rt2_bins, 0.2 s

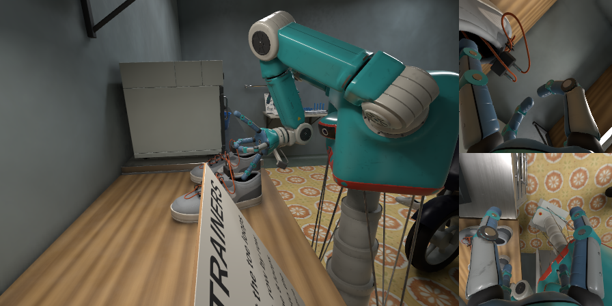R 306 -200 274, 0 2 -100, -94 34 1, 126, tips 0 -73 123, 73 0 123, 0 73 123, -73 0 123. L 387 224 184, 74 66 -10, -66 75 1, 13, tips 0 13 111, 96 0 108, 0 -13 111, -96 0 109. Base. Camera 207 803 364, 31 -90 -30, -95 -32 -3

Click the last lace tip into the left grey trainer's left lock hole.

0 128 128 128 128 128 128 0 128 128 128 128 128 128 128 128 128 128 128 128 128 128 128 128 128 128 229 128 128 128 128 128 128 128 128 128 128 128 128 128 128 128
